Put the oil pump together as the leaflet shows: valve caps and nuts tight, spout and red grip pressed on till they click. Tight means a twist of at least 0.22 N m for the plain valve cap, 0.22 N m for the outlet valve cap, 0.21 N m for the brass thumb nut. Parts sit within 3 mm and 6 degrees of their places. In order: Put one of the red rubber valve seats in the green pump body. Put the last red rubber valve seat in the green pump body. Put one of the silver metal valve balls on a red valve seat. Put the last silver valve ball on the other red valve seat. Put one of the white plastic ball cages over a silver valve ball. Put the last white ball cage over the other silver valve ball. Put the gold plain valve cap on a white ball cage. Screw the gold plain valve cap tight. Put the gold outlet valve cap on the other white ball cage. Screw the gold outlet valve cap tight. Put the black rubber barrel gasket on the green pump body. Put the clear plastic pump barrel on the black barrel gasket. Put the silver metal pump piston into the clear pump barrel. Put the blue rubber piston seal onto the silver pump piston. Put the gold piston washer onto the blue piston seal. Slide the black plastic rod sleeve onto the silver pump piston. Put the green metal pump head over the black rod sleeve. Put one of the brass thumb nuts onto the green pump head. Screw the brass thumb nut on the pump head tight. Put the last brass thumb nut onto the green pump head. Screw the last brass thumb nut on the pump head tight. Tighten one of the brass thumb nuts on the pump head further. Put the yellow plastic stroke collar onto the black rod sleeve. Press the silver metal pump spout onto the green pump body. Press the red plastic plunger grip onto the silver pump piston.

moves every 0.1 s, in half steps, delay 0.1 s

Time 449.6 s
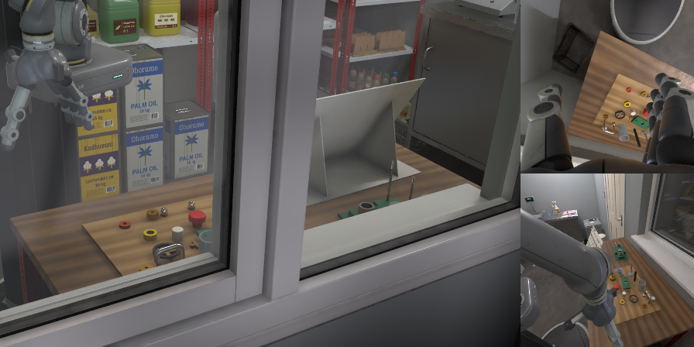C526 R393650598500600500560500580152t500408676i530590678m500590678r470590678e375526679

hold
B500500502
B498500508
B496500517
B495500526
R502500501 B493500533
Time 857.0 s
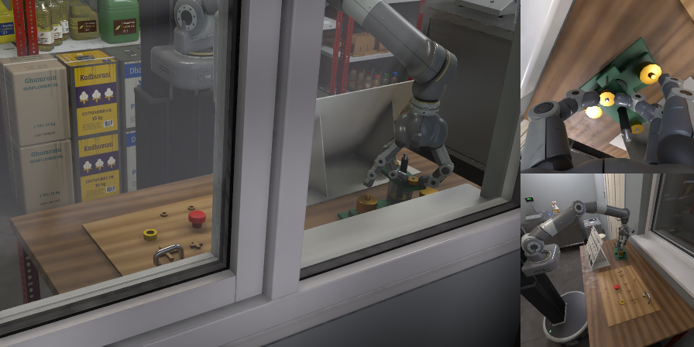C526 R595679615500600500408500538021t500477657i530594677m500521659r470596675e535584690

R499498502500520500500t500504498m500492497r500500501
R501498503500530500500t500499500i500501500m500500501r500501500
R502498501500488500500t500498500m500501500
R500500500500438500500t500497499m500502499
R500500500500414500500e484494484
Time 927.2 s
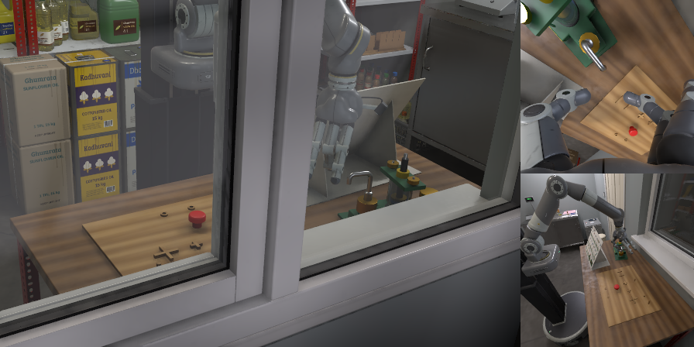C526 R544670615501600496462497408053t500461662i530624657m500537664r470625657e501549691

R413524490502524501500
R411526490502524501500
R406528490502526501500
R403528489502528501500
R403526489502528501500
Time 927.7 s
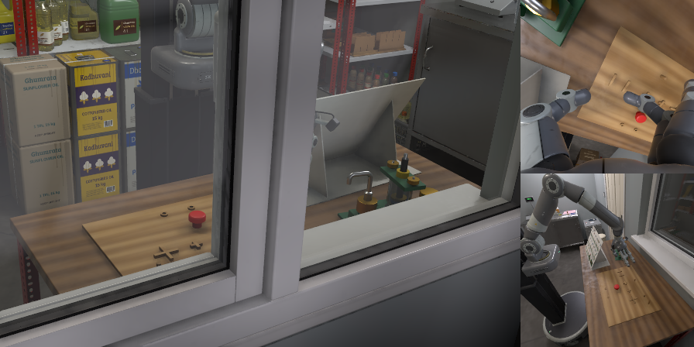C526 R519677612500600498440498420053t500461662i530625657m500537664r470625657e494547688

R406526490500526500500
R408526491500524500500
R410524492502524501500
R409526489502526501500
R407526488502526501500
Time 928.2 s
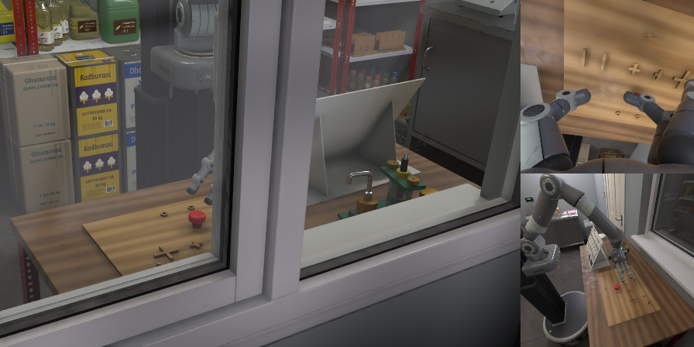C526 R494685609500600499422499437053t500461662i530625657m500537664r470625657e486549683

R411524490500524500500
R418524492500522500500e463510477
R434528495500518500500e470514477
R451530495500514500500
R473530498500508500500
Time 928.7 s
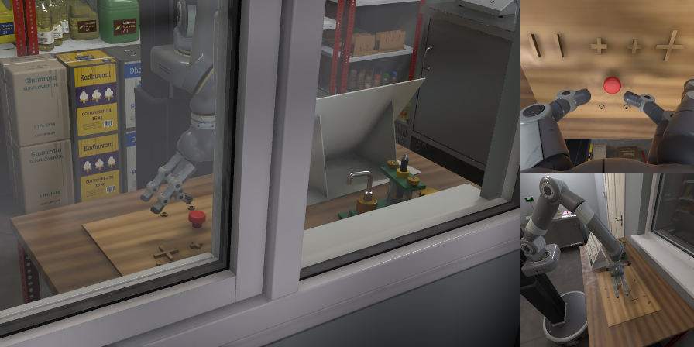C526 R473692607500600500412500453053t500461662i530625657m500537664r470625657e478553676

R490524499
R496514499
hold
hold
hold
R502512501
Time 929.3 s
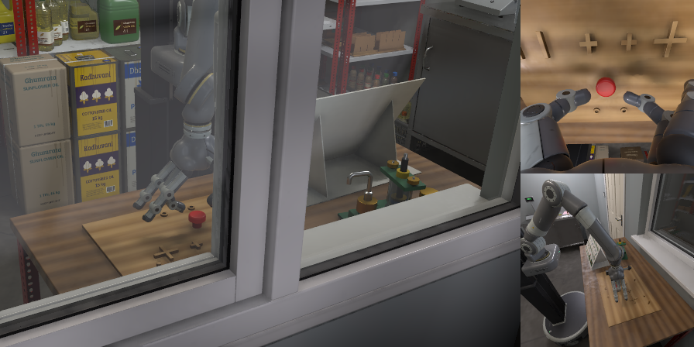C526 R472696607500600500411500454053t500461662i530625657m500537664r470625657e478555675

R500526500
R500532500
R500530500500502500500
R500524500
R500518500
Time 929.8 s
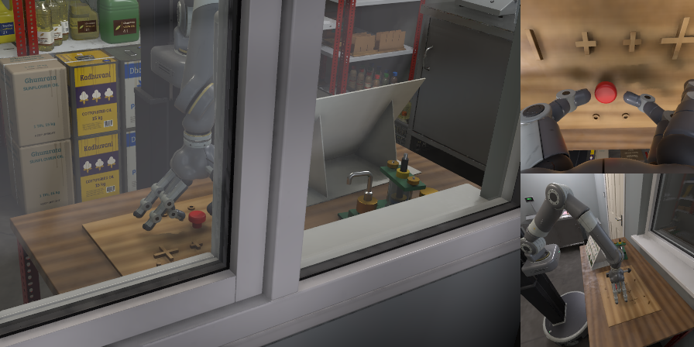C526 R472703607500600500411500454053t500461662i530625657m500537664r470625657e478559671

hold
R500502500
hold
hold
Rt500505496m500495496
hold
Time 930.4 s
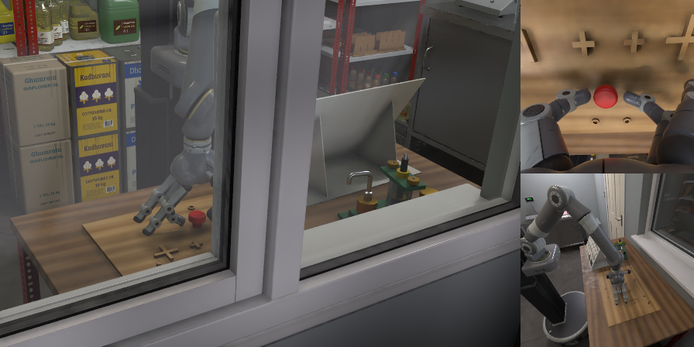C526 R472704607500600500411500455052t500461661i530625657m500536664r470625657e478560670

hold
Rm500497498
Rm500494499
Rt500501500
Rt500502500m500495500
Rt500506500m500495500
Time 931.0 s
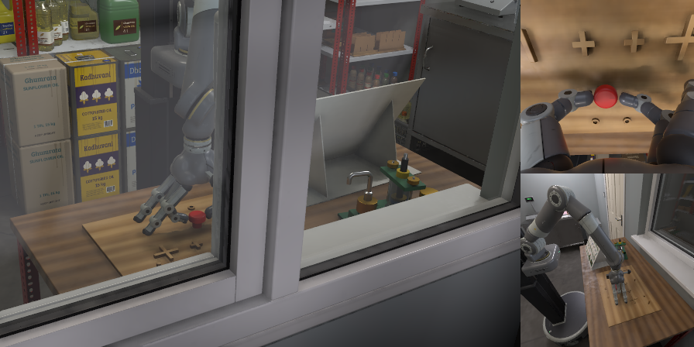C526 R472704607500600500411500455039t500466658i530625657m500528660r470625657e478560670

Rt500506500m500495500
Rt500502500m500495500
Rt500502499i500499501m500494498r500499501
Rt500509496i500494505m500484492r500493506
Rt500516492i500493506m500475485
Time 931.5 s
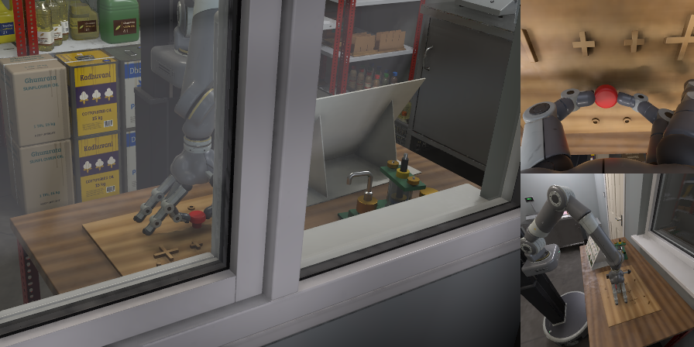C526 R472704607500600500411500455033t500469658i530624657m500525660r470624657e478560670

Rt500518491i500492506m500473484r500492506
R502492501t500519491i500492506m500472484r500492506
R502478501t500519492i500492506r500492506
R510464501i500492505r500492505
R526456504i500492505r500492505
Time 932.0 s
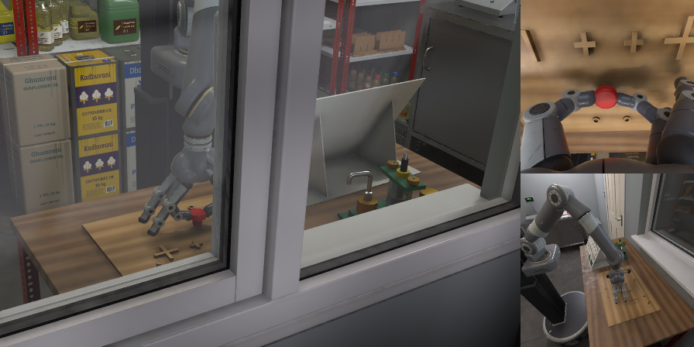C526 R472701607500600500411500455030t500471657i530612667m500524659r470612667e479557673

R548454507i500492505r500492505
R570460512i500492505r500492505
R584464513i500492505r500492505
R592464513i500492504r500493504
R592464513
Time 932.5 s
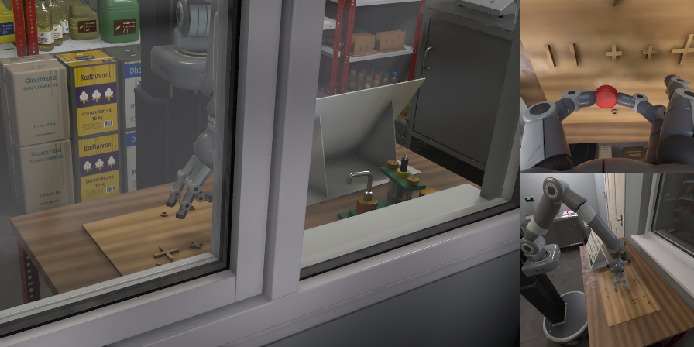C526 R490690610500600500411500455030t500471657i530600674m500524659r470600674e488551681

R591464513
R589466512i500497501
R591466513
R592464513500502500500
R594462514
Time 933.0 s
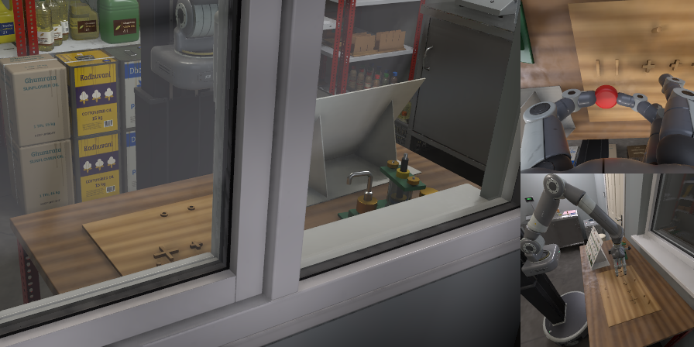C526 R515680613500600500411500455030t500471657i530595676m500524659r470597676e499548689

R592464513
R591464513
R587466512
R586466513e522506511
R582468512
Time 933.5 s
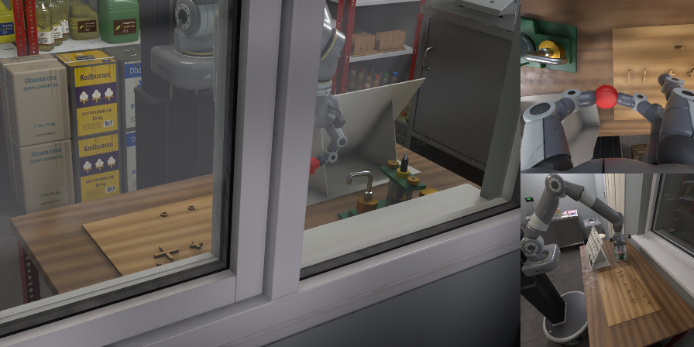C526 R540670618500600499410499456030t500471657i530594676m500524659r470597676e507549695

R572472511501500498500
R562476510
R554480507
R551482506500502500500
R553484507
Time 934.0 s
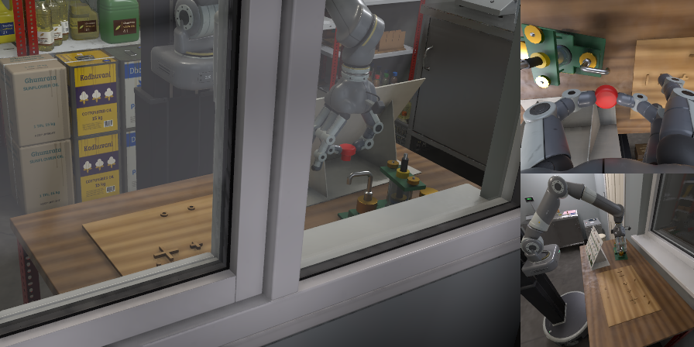C526 R558663620500600500410500456030t500471657i530594676m500524659r470597676e513551697

R560482509
R572478511
R580474512
R584472513
R578478511
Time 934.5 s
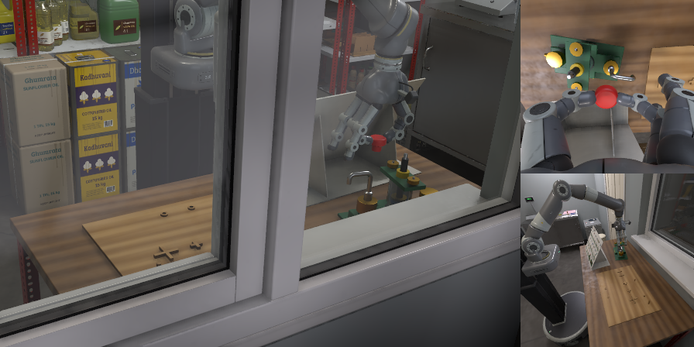C526 R577657623500600500410500456030t500471657i530594676m500524659r470597676e521557698

R566488509501500498500
R546504507
R526516504
R510518501
hold
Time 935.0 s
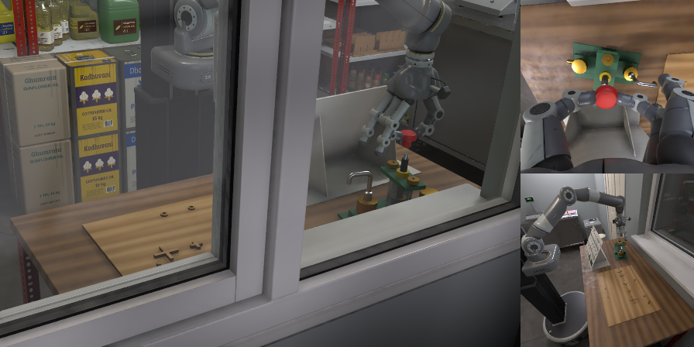C526 R591657626500600500410500457030t500471657i530594676m500524659r470597676e527564697

R498502499
hold
hold
R500510500
R498520499
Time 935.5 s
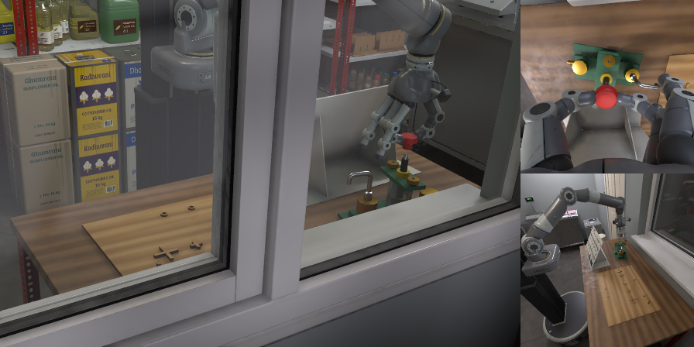C526 R591658626501600500410500457030t500471657i530594676m500524659r470597676e527564697

R498520499
R500512500
R500506500
hold
hold
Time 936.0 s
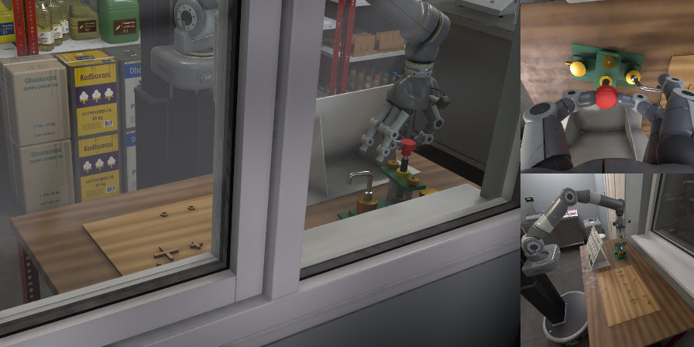C526 R590661625501600500410500457030t500471657i530594676m500524659r470597676e527565696

R497502501
hold
R501502503
hold
R502504501
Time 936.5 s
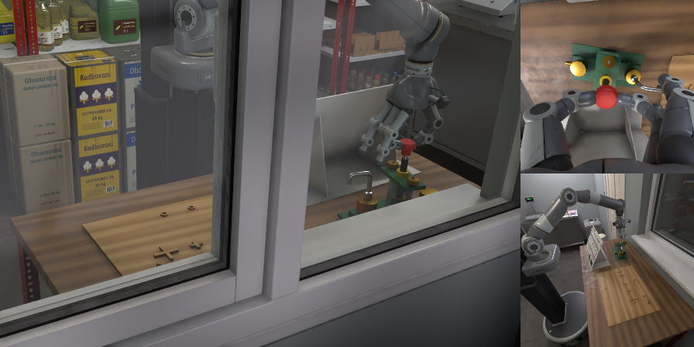C526 R590661626501600500410500457030t500471657i530594676m500524659r470597676e527565697

R500508500
R500512500
hold
hold
R500504500
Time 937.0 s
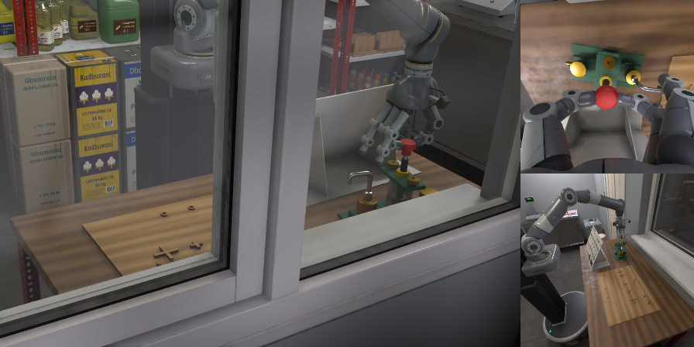C526 R590662626501600500410501457030t500471657i530594676m500524659r470597676e527565696

R500498500
R500492500
R499488502
R500490500
R498496499
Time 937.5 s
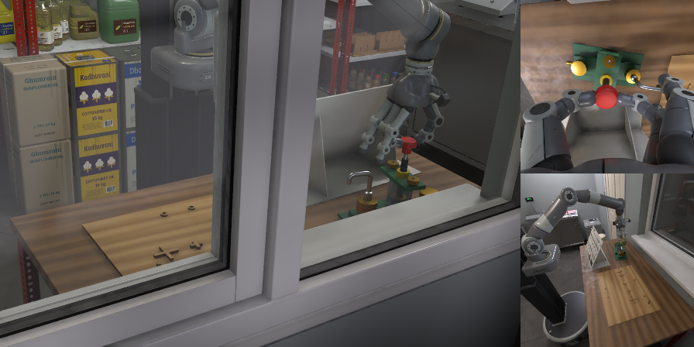C526 R591660626501600500410501457030t500471657i530594676m500524659r470597676e527564697

hold
hold
R500500500494500498500
R502500501489500496500
R501500503489500496500
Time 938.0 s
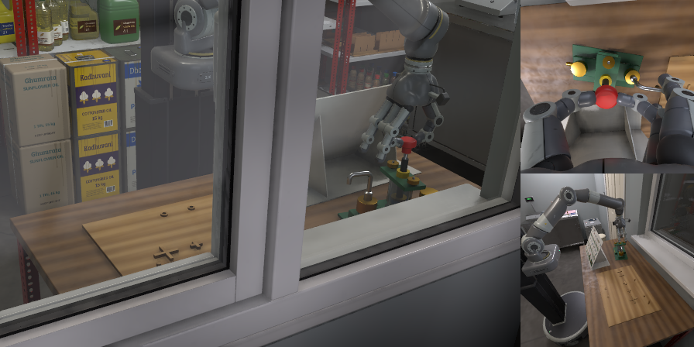C526 R591660626502600496410500457030t500471657i530594676m500524659r470597676e526562699

R499500502491500495500
R498506499494500498500
R499508497496500499500
R501508498
R501502498
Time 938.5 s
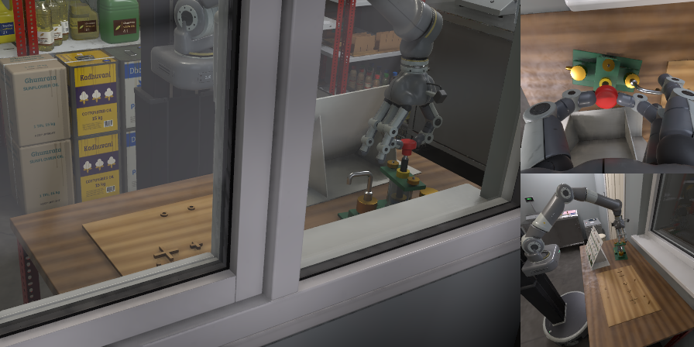C526 R591661625504599491410500456030t500471657i530594676m500524659r470597676e526559701

R498502499
R497502501
R497502503
R501502504
R503502503
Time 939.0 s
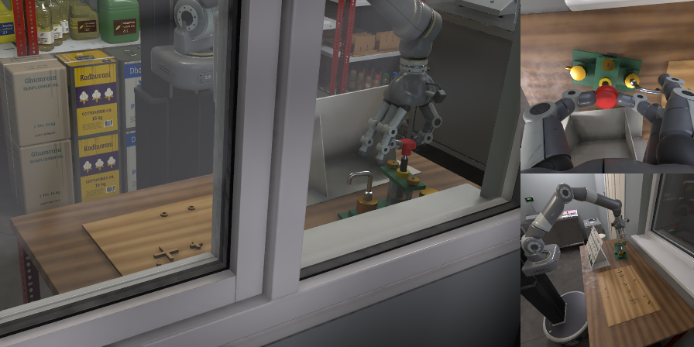C526 R590661626504599491410500457030t500471657i530594676m500524659r470597676e525559701

R504504499
R501508498
R498510499
R498510499
hold
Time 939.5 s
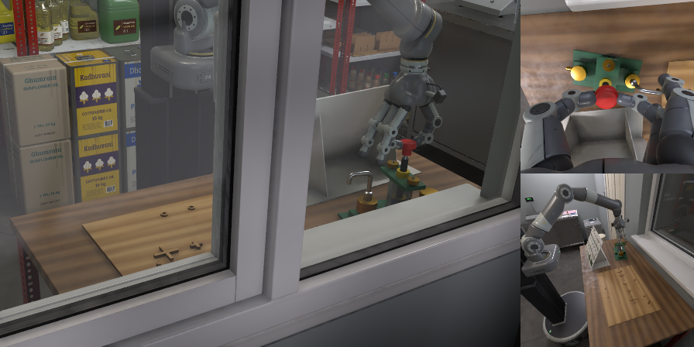C526 R591661625504599491410500457030t500471657i530594676m500524659r470597676e526559701

hold
R499504502
R499498502
R500492500
R500488500
